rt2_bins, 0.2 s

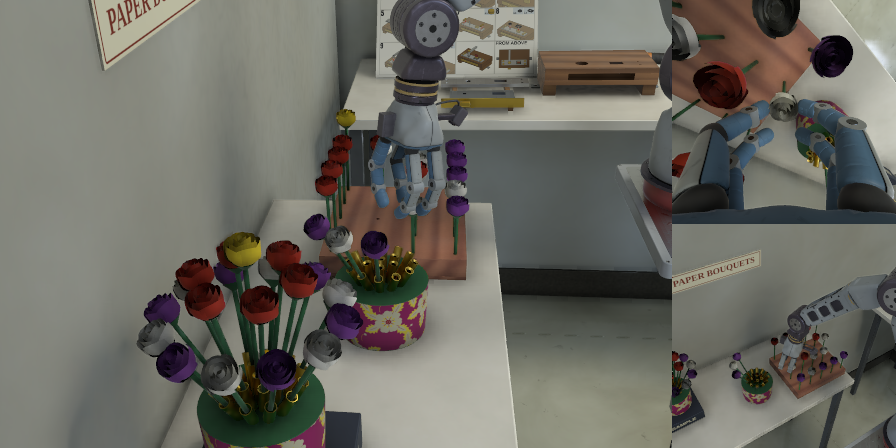R 760 197 91, 11 9 -99, -62 79 0, 29, tips 18 -22 146, 18 22 147, -18 21 146, -18 -21 146. Camera 705 1178 575, 14 -87 -47, -99 -13 -5

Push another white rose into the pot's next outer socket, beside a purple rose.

0 128 128 130 128 128 128 232 128 134 126 128 120 125 128 120 125 128 135 125
